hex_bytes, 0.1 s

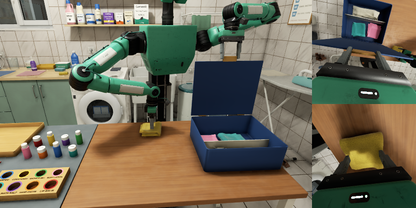R -23 536 974, 0 100 1, -6 1 -100, 85. L 369 138 933, 1 97 -24, -100 0 -5, 70. Base. Camera 1391, 0 39 92, 100 0 0

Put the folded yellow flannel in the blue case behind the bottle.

7FB7FC83180080080039580080080080080080069A800800800
